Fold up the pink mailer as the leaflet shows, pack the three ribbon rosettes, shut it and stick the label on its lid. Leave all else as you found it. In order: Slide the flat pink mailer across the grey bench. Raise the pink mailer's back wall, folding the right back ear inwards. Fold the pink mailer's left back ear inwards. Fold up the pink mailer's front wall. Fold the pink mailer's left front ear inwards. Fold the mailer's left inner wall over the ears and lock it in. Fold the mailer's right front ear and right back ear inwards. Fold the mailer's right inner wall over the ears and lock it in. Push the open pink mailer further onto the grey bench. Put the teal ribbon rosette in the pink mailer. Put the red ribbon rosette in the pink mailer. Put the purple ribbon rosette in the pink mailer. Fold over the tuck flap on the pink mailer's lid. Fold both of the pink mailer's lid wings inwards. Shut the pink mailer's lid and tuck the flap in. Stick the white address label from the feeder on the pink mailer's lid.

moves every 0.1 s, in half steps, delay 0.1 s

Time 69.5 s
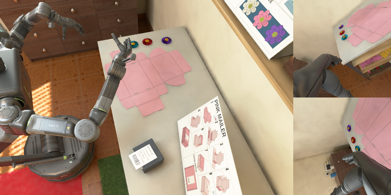C558 R472690460474458587550571549096t515488623i521606624m504606625r487607622l472604602e439713335 L386733510500600500406500465096t515512623i521394624m504394625r487393622l472396602e304727528

R550462467554510603500e500506510
R535474479547500601500e503498516
R525488487544496601500e504496517
R522498489541494601500
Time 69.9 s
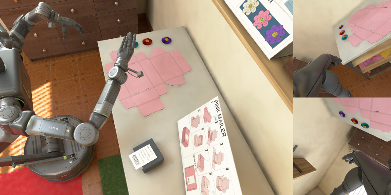C558 R487680453531428562497564576096t515488623i521606624m504606625r487607622l472604602e438715333 L386733510500600500406500465096t515512623i521394624m504394625r487393622l472396602e304727528

R524506491542494608500
R526510491544496614500
R526518491550500624500
R522524492554506632500
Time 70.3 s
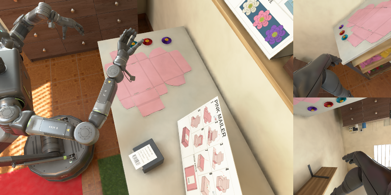C558 R493682451573449546463527589096t515488623i521606624m504606625r487607622l472604602e438714334 L386733510500600500406500465096t515512623i521394624m504394625r487393622l472396602e305727528

R515534490556512638500
R507542486551518631500e502504537
R499552480546522622500e502504534
R494554471539526610500e501504530
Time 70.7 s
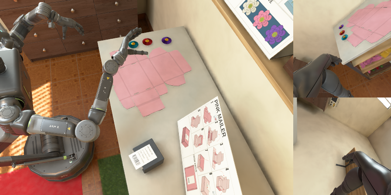C558 R498691449593516532476460588096t515488623i521606624m504606625r487607622l472604602e439715337 L386733510500600500406500465096t515512623i521394624m504394625r487393622l472396602e304727528

R492560462531530601500e502508527
R492560455522532593500e501504523
R488560450516534583500
R487554443510534575500
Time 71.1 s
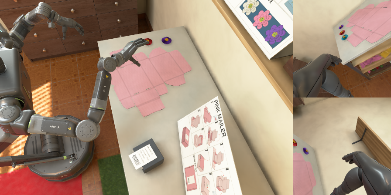C558 R496705442567570526531442575096t515488623i521606624m504606625r487607622l472604602e439717339 L386733510500600500406500465096t515512623i521394624m504394625r487393622l472396602e304727528

R488554438504534564500
R490550431499534558500
R493548425494532549500e501506507
R496542420492530543500e499506506
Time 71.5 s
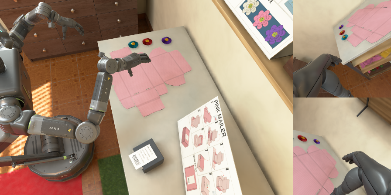C558 R492716431533593518570463561096t515488623i521606624m504606625r487607622l472604602e438718337 L386733510500600500406500465096t515512623i521394624m504394625r487393622l472396602e304727528

R500542418488526539500e500506503
R501534419485524533500e498500501
R500532425486520527500e500502503
R499524433487518521500e500500503
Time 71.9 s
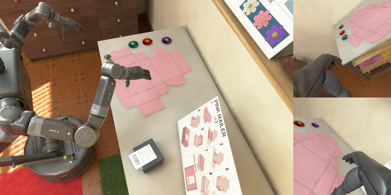C558 R490725414508599507588489547096t515488623i521606624m504606625r487607622l472604602e438720334 L386733510500600500406500465096t515512623i521394624m504394625r487393622l472396602e304727528

R497522440488514517500e501500504
R497514453490510513500e502498506
R498512463493508511500e502498509
R497508474496506508500
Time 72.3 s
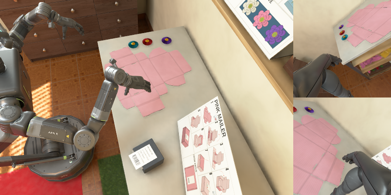C558 R490729402496600499592504538096t515488623i521606624m504606625r487607622l472604602e437720332 L386733510500600500406500465096t515512623i521394624m504394625r487393622l472396602e304727528

R497504484498502504500
R498502494498500501500
hold
hold
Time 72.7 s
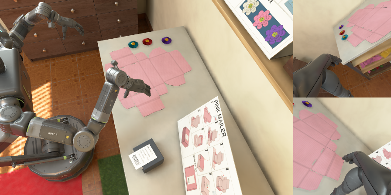C558 R489730399492600497593509535096t515488623i521606624m504606625r487607622l472604602e437720331 L386733510500600500406500465096t515512623i521394624m504394625r487393622l472396602e304727528

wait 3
R499500496
R498500494
hold
hold
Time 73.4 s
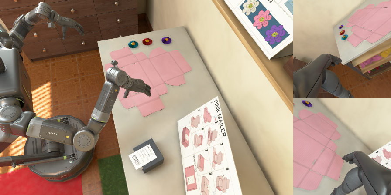C558 R489730399492600497593509535096t515488623i521606624m504606625r487607622l472604602e437720331 L386733510500600500406500465096t515512623i521394624m504394625r487393622l472396602e304727528

hold
Lt500501500i500499500
Lt500506498i500493497m500496498r500499499
Lt500514493i500484491m500489494r500492496l500496497
Lt502520487i500479485m500481487r500484490l499489492
Lt502518486i500483487m500481486r500482488l498485488
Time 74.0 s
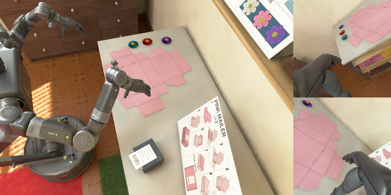C558 R489730399492600497593509535096t515488623i521606624m504606625r487607622l472604602e437720331 L386733510500600500406500465096t515518621i521389622m504389623r487391620l472395602e304727528

Lt499510491i500490490m500488490r500489491l498485486
Li500495495m500494495r500493494
Lt499501498i500498497r500494495
Ll499497496
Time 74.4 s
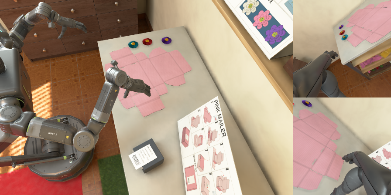C558 R489730399492600497593509535096t515488623i521606624m504606625r487607622l472604602e437720331 L386733510500600500406500465096t515535608i521371608m504371609r487374608l471380590e304727528

Rt500499500i500501500
Rt500494498i500507497m500504498r500502499 Ll499497496
Rt500486492i500514492m500512493r500508496l500504497
Rt502480487i500522485m500515490r500516490l499511492 Ll499497496
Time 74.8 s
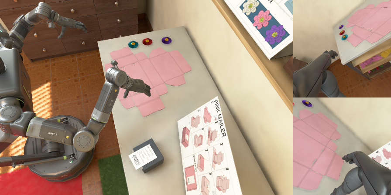C558 R489730399492600497593509535096t515485622i521608623m504609624r487608621l472605602e437720331 L386733510500600500406500465096t516536606i521371607m504370609r487369605l471379589e304727528

Rt500482486m500515488r500517488l499515488
Rt499490491i500511489m500510492l498515486 Ll499497496
Rt499496496m500509493r500507494
Rt500498498r500506495 Ll499497496
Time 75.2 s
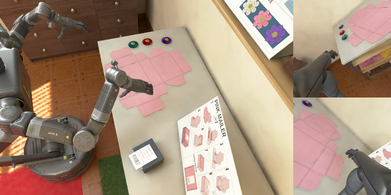C558 R489730399492600497593509535096t515465608i521628610m504625612r487625610l471618591e437720331 L386733510500600500406500465096t516536606i521371607m504370609r487369605l470379588e304727528

Ri500501499l499504496
R510508500t500505505i500494505m500494505r500493505l501494506 L516500494t500496505i500505505m500505505r500506505l501506506e514512499
R529524504t500512510i500488510m500488510r500487510l501488510 L546504490500498500500t500490509i500510509m500511509r500511509l502511510e547512503
R549538509500498500500t500512509i500488510m500488510r500488510 L574506489498498501500t500488509i500511509m500513510r500513510l501512510e578518503
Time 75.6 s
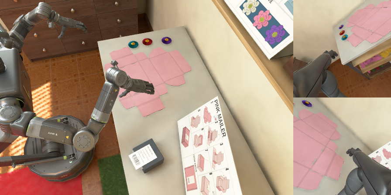C558 R490730399492600497593509535096t515465608i521628608m504629610r487629606l471620589e437720331 L387733510500600500406500465096t515535607i521372608m504371610r487370606l471380589e305727528

R563550513t500510506i500487509m500488509r500489508l500495504 L594508488500498503500t500490507i500512509m500513509r500513509l500505504e603526496
R574556517500498500500t500506503i500493504m500492505r500495503l500497502 L607510485500496503500t500493504i500512508m500511507r500511507l499502501
R576562517502498499500t500504502i500493504m500494503r500494503 L617512482500496503500i500505503m500506503r500505503
R574570517t500503502i500495503m500496502r500496502 L620514482t500496502i500505503m500504502r500504502
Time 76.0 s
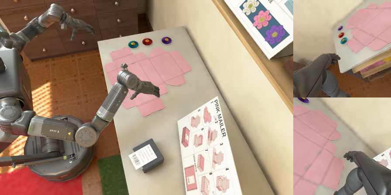C558 R502739402491600496593510536096t515478618i521613620m504614622r487614618l471609599e438721337 L405735509498600499407498463096t516522618i521386620m504387622r487387618l472394601e327732527

R558568514500498497500t500505503 L618516483498498501500t500495503
R539558509t500503501i500495502m500496502 L619518485498496501500t500498501i500504502m500502501
R521538503t500501500i500499500m500499500 L619518485t500490502i500510503m500505501
R507518499t500502501 L619518485500496500500t500498501i500502500m500501500
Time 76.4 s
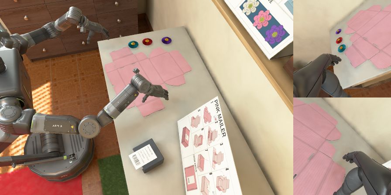C558 R515752406491600496592509538096t515483621i521608623m504609624r487610620l472607600e438722347 L429738506495600498408495461096t515517621i521391623m504391624r487390620l472396602e350734520

Ri500502499 L618520486500496500500i500498499m500499500l499496498
L615524486498496501500
L608530486498496501500
L605540486498496501500i500499500l500500499
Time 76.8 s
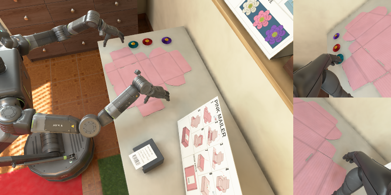C558 R516755406492600496592509538096t515485622i521608623m504609624r487610620l472607600e438723347 L453742502493600497409493459096t515515622i521393623m504392624r487390620l472393601e368731510

L583550491500496500500l500501500
L547554497500496500500
L518546503
L503526503
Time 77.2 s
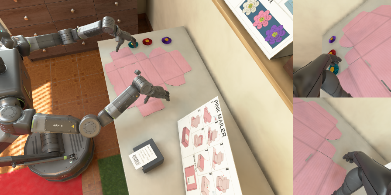C558 R516755406492600496592509538096t515485622i521608623m504609624r487610620l472607600e438723347 L470752500491600497410490457096t515515622i521391623m504391624r487390620l472393600e379729499

hold
hold
hold
hold
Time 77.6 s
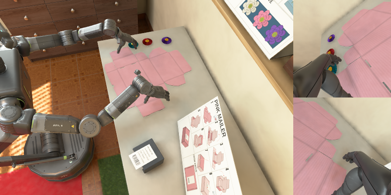C558 R516755406492600496592509538096t515485622i521608623m504609624r487610620l472607600e438723347 L471754501492600496410491457096t515515622i521391623m504391624r487390620l472393600e379730499

hold
L497498497
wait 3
R500520497 L496520495
R502538499 L495540494
R500552497 L494554492
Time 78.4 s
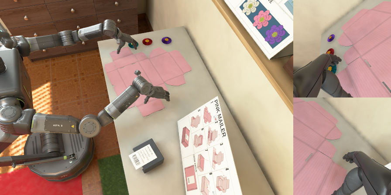C558 R516757406492600496592509538096t515485622i521608623m504609624r487610620l472607600e438723347 L470756501492600496410491457096t515515622i521391623m504391624r487390620l472393600e379731499

R493544495 L491546492
R472530484 L474530488
R450512474 L458512480500502500500
R428504463m500499501 L443502475500504500500
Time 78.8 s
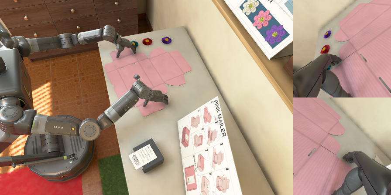C558 R513764405493600496592508538096t515485622i521608623m504610623r487610620l472607600e436728346 L467764499492600496410492457096t515515622i521391623m504390624r487390620l472393600e375736500

R416504461501502502500e483528432 L436502472500506500500
R411504462m500498501 L434502474500508500500
R411504462500502503500m500497501 L436502475498508501500
R413504463498504504500 L436500475500506503500i500501500
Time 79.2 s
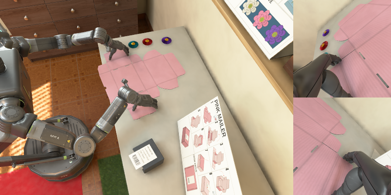C558 R497764398494600497593507537096t515485622i521609622m504611624r487610620l472607600e432735329 L455764494493600497408493461096t515515622i521391623m504390624r487390620l472393600e367742505

R413504463m500497501 L434500474500506503500
R414504465500502503500m500496501 L433500475500506503500m500502500
R418504466 L436502475
R436504472 L447502479498502501500
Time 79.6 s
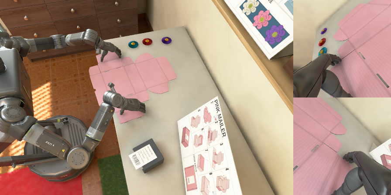C558 R480764391494600497593507535096t515485622i521609622m504610624r487610620l472607600e426738316 L442764490493600497407492464096t515515622i521392623m504391624r487390620l472393600e358746509

R458500480m500496501 L465498485
R485482491 L488480495
R504464499t500503501i500498501m500498500r500498501l500498502 L505462496501502502500t500497501i500502501m500500501r500502501l500502502
R518456509506488495500t500508503i500493503m500501500r500492502l500494504 L514460486500510500500t500496501i500501500m500500501r500503502
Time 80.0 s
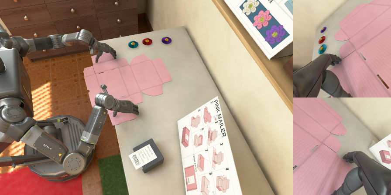C558 R473762389493600497593508535096t515485622i521609622m504607625r487610620l472607600e423739311 L436762488492600497407492465096t515515622i521392623m504392624r487391620l471393600e354747511

R518466516511476488500t500511503i500489503r500489502l501491505 L514476473500516500500t500487503i500505501m500503500
R518474516516470484500t500510502i500490502m500502500r500490501l501492504 L515486465499520498500t500498501i500500501m500501500
R520476515517468483500t500507500i500491500r500489500 L515488462500522497500t500493502i500503502m500503501
R520480512517468483500t500509500i500490500r500489500l500499501e499498493 L514488463500522497500t500482503i500511504m500508502
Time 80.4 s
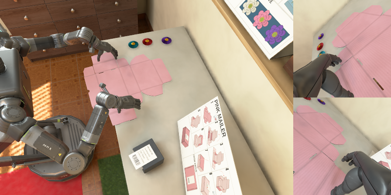C558 R478754393502600505585496552089t515498625i521596626m504609624r488596622l472597606e423737310 L440757482493600498403492477096t515508624i521394624m504393624r488393622l472395602e359745509

R519482513517468483500t500510500i500489500r500489500e499498496 L514488463500522497500t500501500i500502501m500502501
R517482512517468483500t500510500i500489500r500490500l500499501 L514490463500522497500t500510498i500497499m500498500
R518484509519468485500t500508500i500496500r500495500l500494502 L515488462500522497500
R518488506519470485500t500502500i500497500r500497500l500490503 L514492463500522497500
